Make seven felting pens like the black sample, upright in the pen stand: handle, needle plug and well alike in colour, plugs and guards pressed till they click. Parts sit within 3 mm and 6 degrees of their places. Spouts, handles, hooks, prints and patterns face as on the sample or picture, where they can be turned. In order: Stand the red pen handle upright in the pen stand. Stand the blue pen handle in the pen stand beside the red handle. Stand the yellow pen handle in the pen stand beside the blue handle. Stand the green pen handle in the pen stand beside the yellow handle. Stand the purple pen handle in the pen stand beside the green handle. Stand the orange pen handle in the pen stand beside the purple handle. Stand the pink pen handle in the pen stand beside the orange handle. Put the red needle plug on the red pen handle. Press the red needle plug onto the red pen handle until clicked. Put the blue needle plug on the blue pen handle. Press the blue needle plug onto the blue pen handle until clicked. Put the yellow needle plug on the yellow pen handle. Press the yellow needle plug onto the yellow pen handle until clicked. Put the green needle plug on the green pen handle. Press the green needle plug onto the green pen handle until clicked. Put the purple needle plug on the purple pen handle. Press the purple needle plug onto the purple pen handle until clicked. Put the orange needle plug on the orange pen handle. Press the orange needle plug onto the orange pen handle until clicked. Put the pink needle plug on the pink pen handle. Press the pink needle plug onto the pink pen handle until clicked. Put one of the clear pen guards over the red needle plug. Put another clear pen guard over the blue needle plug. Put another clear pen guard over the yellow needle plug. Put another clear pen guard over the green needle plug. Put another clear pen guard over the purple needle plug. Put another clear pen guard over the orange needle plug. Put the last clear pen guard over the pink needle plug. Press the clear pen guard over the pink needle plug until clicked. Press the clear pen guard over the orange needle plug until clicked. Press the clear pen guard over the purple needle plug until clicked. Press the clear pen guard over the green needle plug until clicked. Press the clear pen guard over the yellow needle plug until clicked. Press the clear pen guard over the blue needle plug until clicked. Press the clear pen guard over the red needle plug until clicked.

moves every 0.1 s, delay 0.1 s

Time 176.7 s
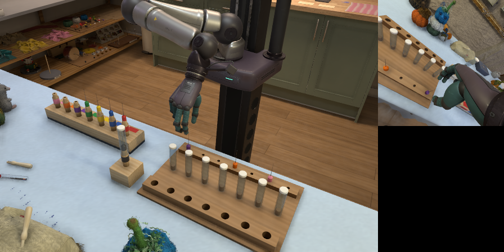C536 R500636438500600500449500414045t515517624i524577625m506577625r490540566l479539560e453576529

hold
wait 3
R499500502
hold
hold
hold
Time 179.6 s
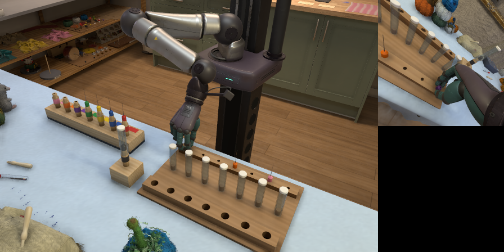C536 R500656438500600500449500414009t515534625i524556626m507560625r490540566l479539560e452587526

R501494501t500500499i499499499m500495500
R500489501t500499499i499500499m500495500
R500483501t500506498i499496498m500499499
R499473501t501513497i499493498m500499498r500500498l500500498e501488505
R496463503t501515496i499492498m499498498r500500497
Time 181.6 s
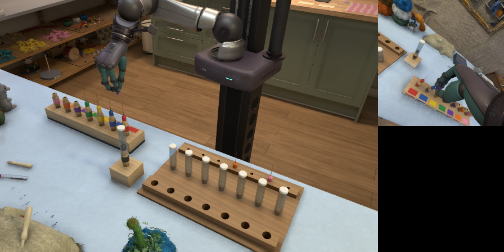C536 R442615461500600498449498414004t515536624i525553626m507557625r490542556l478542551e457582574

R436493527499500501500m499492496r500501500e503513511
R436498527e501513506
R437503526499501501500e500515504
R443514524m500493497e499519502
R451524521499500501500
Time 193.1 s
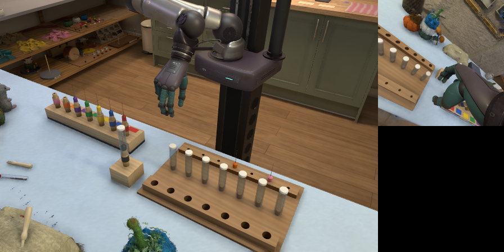C536 R496621435500600500449500414045t515517625i523576625m506577625r490540566l479539560e455567532

R565507472e519491430
R565508472e524492430
R564511473e529495431
R562515474500500500500e532499433
R558518475e533504438
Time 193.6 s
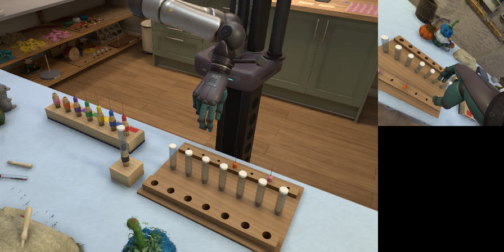C536 R522625424500600500449500414045t515517625i523576625m506577625r490540566l479539560e465564504

R546522481e527508451
R533524487e519511465
R517522494
R508518499
R502513501
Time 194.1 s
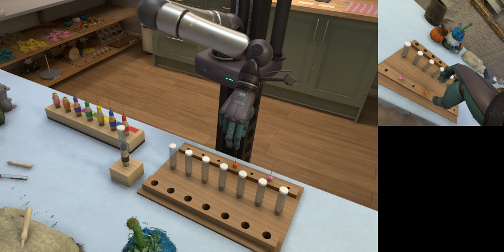C536 R535634418500600500449500414045t515517625i523576625m506577625r490540566l479539560e473568489

R501508502
R500505501
hold
hold
hold
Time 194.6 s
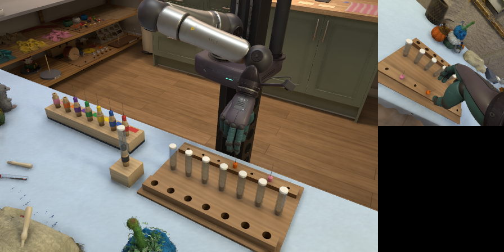C536 R536637418500600500449500414045t515517625i523576625m506577625r490540566l479539560e473569489

hold
hold
hold
R498499503
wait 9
R500508502t500506500i500496500m500495500
R500518502e499512495
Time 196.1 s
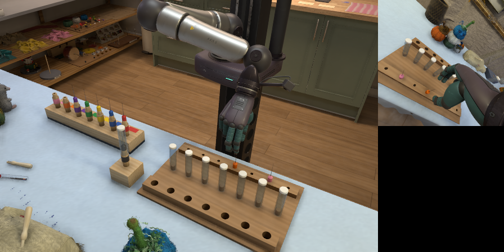C536 R535637418500600500449500414045t515517625i523576625m506577625r490540566l479539560e473568489

R500530501i500496500m500495500
R500536501t500505499i500496500m500495500
R500538501t500505499i500496500m500495500
R500534501t500504500i500496500m500495500e499519493
R500527502t500503500i500496500m500495500
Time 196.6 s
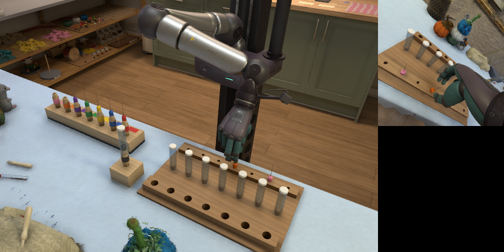C536 R535650418500600500449500414028t515526624i523569625m506568625r490540566l479539560e473576486

R500519501t500503500i500496500m500495500
R500510501t500504500i500496500m500495500
Ri500496500m500495500
Rt500503500i500496500m500495500
Rt500504500i500496500m500495500
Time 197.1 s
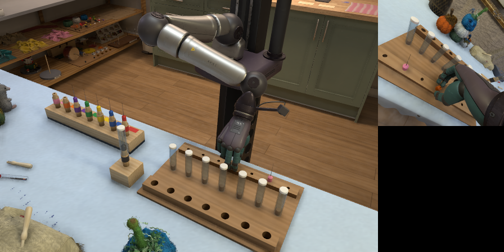C536 R535656418500600500449500414017t515530624i523563625m506560625r490540566l479539560e473579485

Rt500504500i500496500m500495500
R500499502t500504500i500496500m500495500
R500497502t500499500i500496500m500495500
R500494502i500496500m500500499
R500489501i500495500m500501499
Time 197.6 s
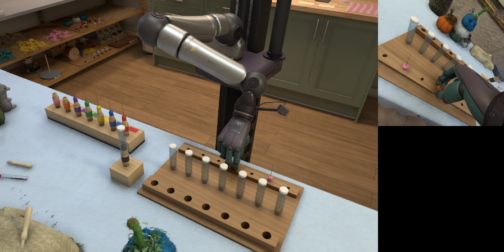C536 R535656418500600500449500414009t516533625i523558625m506555626r490540566l479539560e473578485

R499484502i500495500
R495474503t500503500i500500499m500499500e497487509
R489465507t500508498i500499499m500497499r500500499l500500499e491483518
R475458513t501509498m500496499r500500497l500500497e484479532
R462457519i499497499e476477547
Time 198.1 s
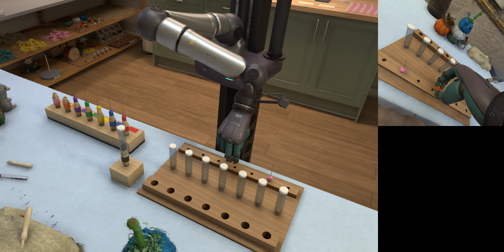C536 R533647419500600500449500414007t515533624i524555625m506555625r491540565l479539559e470572490

R450461525t501507498i499495498m500496498r500500497l501500497e472480559
R444466527t501508497m500495497r500500497l501501497e471484566
R440472529i499495498e473490571
R438476530t501510497r500500497l500500498e477494573
R437480531499500500500r499500497l500500498e481499575
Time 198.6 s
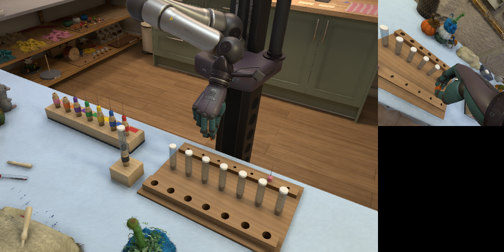C536 R512632428500600500449500414006t516534624i524555625m507554625r491540561l479540555e459566517

R437482531e486502574
R437483531e490505573
R436484531r500501498l500501498e495508570
R436484531e499509566
R436484531499500501500e503511562
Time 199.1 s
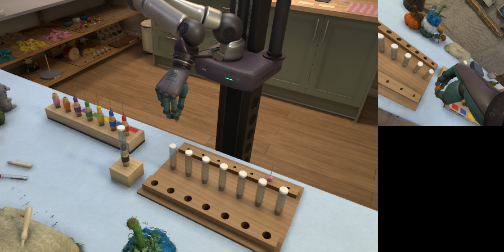C536 R488626439500600499449499414006t516534624i524555625m507555625r490540558l479540553e455567541

R436484531r500502499l500501499e505512557
R437484531e507513552
R437484531e508514546
R437484530499500500500e508516540
R437484530e508515535
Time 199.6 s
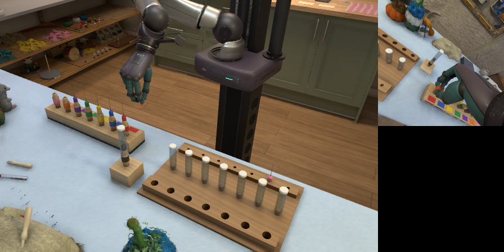C536 R462619452500600498449498414006t516534624i524555625m507555625r490542556l478541551e457572565

R437484530499500501500e508513531
R437485531499500501500t501511497i498494498m499494498r499501500e507512524
R437484531t501512497e505513519
R437484531499501501500e503513513
R437485530t501513496i499493498m500493497e502511509
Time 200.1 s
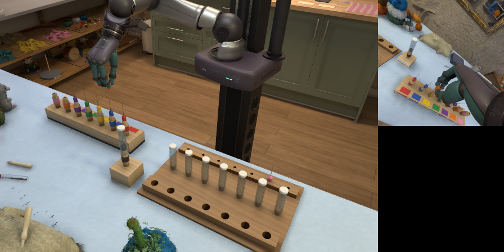C536 R432612465499600497449497414005t516534624i523555625m506554625r490543556l478541551e460579578

R437488531e500512505
R437492531499500501500i499492497
R438500530
R440510529e496517497
R448524525e495523496
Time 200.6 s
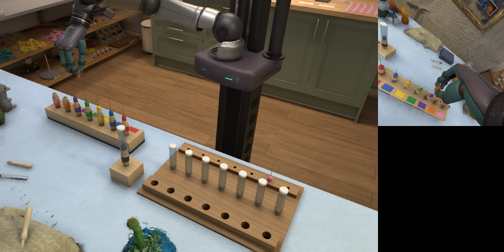C536 R405609477499600495449496414005t516534624i524554625m507554625r489543556l478541551e459584579

R459537520
R474541513
R487539508
R496530503
R500522502e501515503
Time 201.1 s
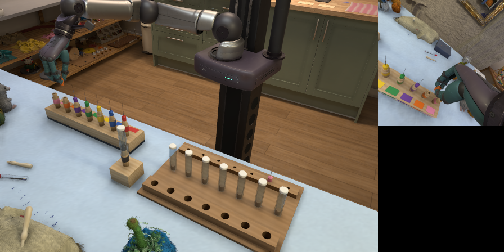C536 R391624484499600495449496414005t516534624i524554625m507554625r489543556l478541551e458593578

R501514500
R501509500
hold
hold
hold
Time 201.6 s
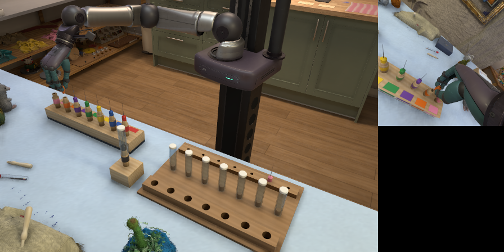C536 R391629484498600495449495414005t516534624i524554625m507554625r489543556l478541551e458596579

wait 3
R503498499
hold
hold
R502499500
R502499500
hold
hold
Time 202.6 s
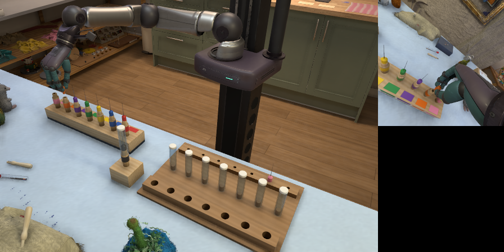C536 R391629483498600496449495414005t516534624i524554625m507554625r489543556l478541551e458596579

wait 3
Rt502514496i498494498m499493496
hold
R501500500
R501503500
R501505500502500501500t501510496i498494497m500494497
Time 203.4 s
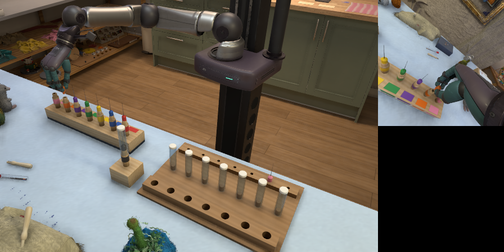C536 R391629483498600496449495414005t516535624i524555626m506554625r489543556l478541551e458596579

R501506500503500501500t501509497i499494498m500495498
R502505499503500502500
R502505500i499495498
R502505500
R501506501
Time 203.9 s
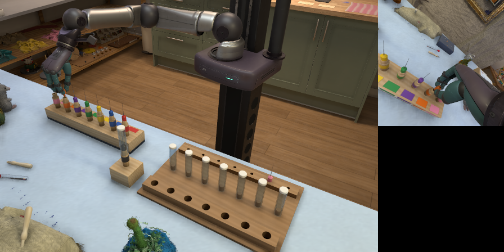C536 R391632483497600499449497414005t517534624i524555625m507554625r489543556l478541551e458596578

R501507500
R501508500
R502507500
hold
hold
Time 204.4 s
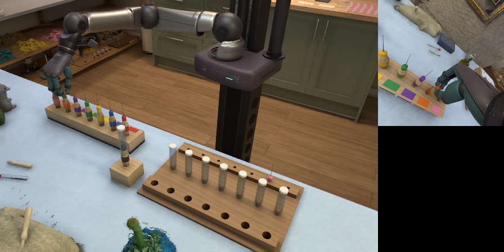C536 R391635483497600499449497414005t517534624i524555625m507554625r489543556l478541551e458597579

hold
R501499500t500509498m499496498
R501498500t500504499i499498499m500498499
Rt500499500i500501500m500501500
Rt500497500i500503500m500503500
R502496500501500498500t500496500i500504500m500505500
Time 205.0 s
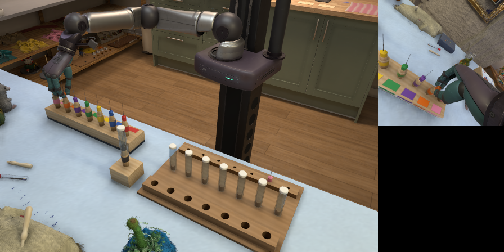C536 R391635483497600499449497414008t516533625i524556625m507555625r489543556l478541551e458597579

R502493500501500497500t500496500i500504500
R502493500501500497500t500499500i500505500m500506500r500499502l500499501
R502494501t499501500r501497503l500499504
Rr500498506l501498504
Rr500500504l500500504
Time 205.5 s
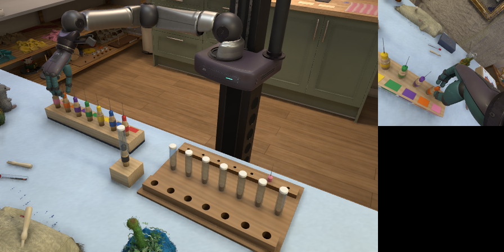C536 R391633483500600500449500414017t516530625i524562625m506562625r490541558l478541552e458595577

Rr500500503l500500502
Rr500500502l500500502
R501499500r500500502
Rr500500502l501500502
Rt500506500i500496500m500495500r500500503l501499503
hold
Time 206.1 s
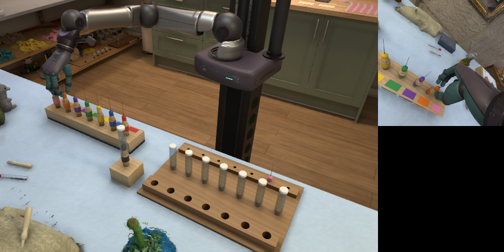C536 R392633484500600500449500414015t515532625i524562625m506562625r490541565l478540558e457595577

Ri500496500m500495500
Rt499505500i500496500m500495500
Rt499505500i500496500m500495500
Rt500503500i500495500m500495500
Rt500500499i500495500m500500499
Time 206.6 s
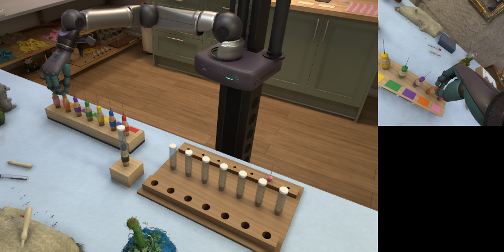C536 R392633484500600500449500414004t515537625i524556625m507556626r490541566l479539560e457595577

Ri500495500
Rt500511497i499498499m499495498r500500499l500500499
Rt501512497r500500497l500501498
Rl501500497
Rt500508498i499498499m500494497r500500497l501500497
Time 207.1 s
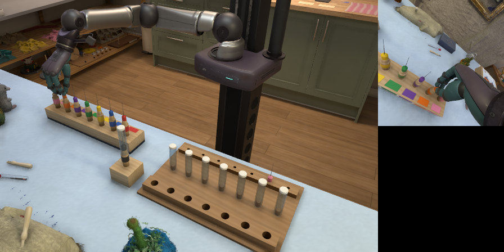C536 R392633484500600500449500414000t515540624i524554625m506556626r490541564l479539558e457595577

Rm500493497r500500497l500501498
Rt500508498i499496498l500501498
R502502500t500509497i499495498m500493496r500501498
R502504500t500510497m500492496l500500499e499506499
R502507501t500510496r500501498
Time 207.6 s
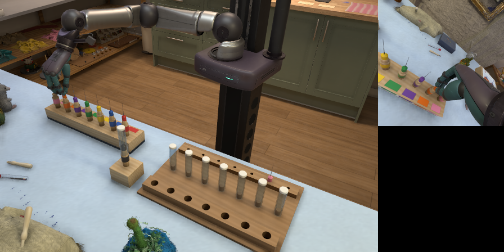C536 R391633483500600500449500414000t516540625i524553625m506555626r490541561l479540555e457595577

R502511501t500511496l500501499
R502514500
R501517500
R501518500t501513496
hold
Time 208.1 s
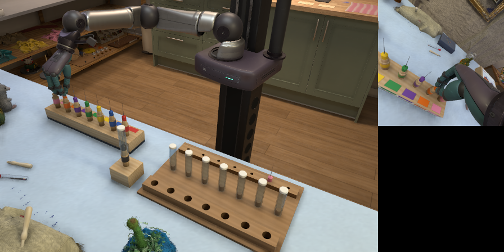C536 R392634483499600498449498414000t516540624i524553625m506555626r490542559l478541554e458597578

R501515500
R501510500
R501507500
R501505500
R501504500
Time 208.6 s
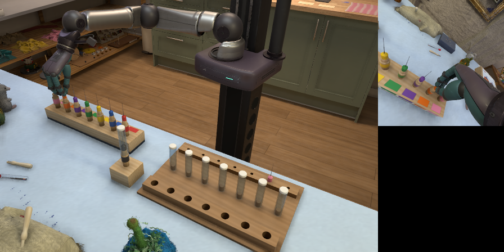C536 R391633484499600499449499414000t516541624i524553625m506555626r490542559l478541554e458596577

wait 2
R502504500t500509497i499497499m499494497l500500499
Rt500503499i500499500m500498499l500500499
R502503500t500499500i500501500m500501500l500500501
Rt500497500i500503500m500504500l500500501
Rt500495500i500505500m500506500
R501501500t500481500i501517500m500517500r500499503l500500502
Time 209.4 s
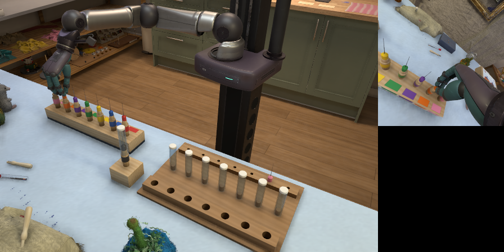C536 R392633484500600499449499414002t516540624i524555625m506557626r490542559l478541554e458596577

R502494500t500472499i500527500m500523499r500499505e498500497
R503483499t500480499i499521499m500517499
R508467497t499492500i499508500m500506500r500500504l500500502
R515455494i499499500m500499500e501477499
R528451487t500502500i500497501e501473498
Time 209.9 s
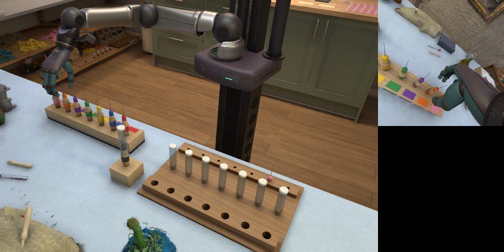C536 R392630483500600500449500414050t515515624i524580625m506579625r490541564l478541556e457594577

R542453481l501498502e503472500
R553463475t500501500l501498502e504474501
R561474472l501499501e504477501
R565486470l500500501e503481499
R566495470e502483497
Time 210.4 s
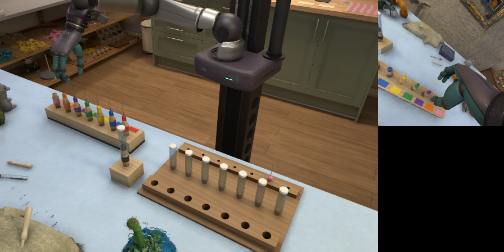C536 R408613475500600500449500414045t515517624i524577626m506577625r490541566l479539559e459583577

R567501469e500485493
R567505469e498487489
R568507469e497486485
R567508469e496484480
R567507470e496482475
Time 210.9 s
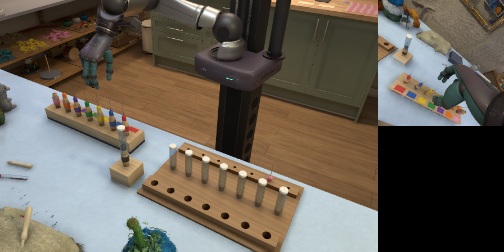C536 R438613461500600500449500414045t515517624i524577626m506577625r490541566l478539560e458575573

R567507469e494484470
R567507469e494483464
R567508469e495482459
R567508470e496481454
R566508470e498482449
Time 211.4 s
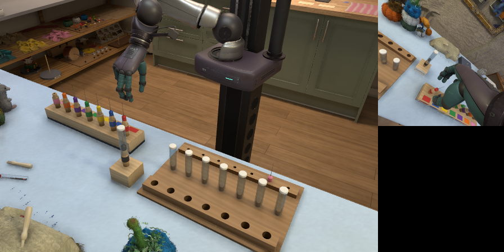C536 R465616448500600500449500414045t515517624i524577626m506577625r490541566l478539560e456568558

R566507470e500483444
R567507469e503484439
R566507469e506485435
R567507469e510487432
R566508470e515489431
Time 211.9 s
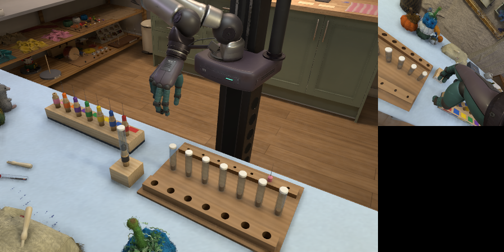C536 R490619437500600500449500414045t515517624i524577626m506577625r490541566l478539560e457562539

R567508470e520491430
R566508470e525493430
R566507470e529496430
R566507470e533499432
R566508470e538501434
